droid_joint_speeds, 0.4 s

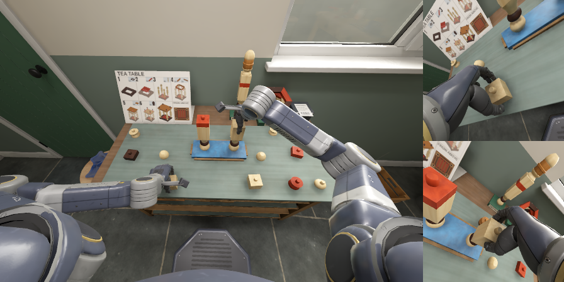R joints 31 70 -71 99 39 -91 56, 545 -100 197, 1 0 -100, 100 0 1, 46, tips 15 15 124, 24 76 126, 6 77 125, -11 42 56, -22 42 51. L joints 66 70 -130 131 10 -78 96, 348 190 49, 0 0 -100, -99 -16 0, 67, tips 15 -6 124, 24 -88 125, 6 -88 125, -10 -41 66, -21 -40 59. Torso joints 561. Base. Camera 109 3 636, 62 2 -78, 3 -100 0

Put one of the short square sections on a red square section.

[0.00, -0.02, -0.01, -0.01, -0.02, 0.02, 0.00, 0.67, -0.001, -0.015, 0.005, 0.000, 0.008, 0.002, 0.001, 0.008, 0.002, 0.000, 0.000, 0.000, 0.000, 0.000, 0.000, -0.01, -0.02, -0.02, -0.03, -0.02, 0.01, 0.01, 0.33, 0.000, -0.011, 0.000, 0.000, 0.011, 0.000, 0.000, 0.008, 0.000, 0.000, 0.000, 0.000, 0.000, 0.000, 0.000, 0.000, 0.000, 0.000, 0.000]
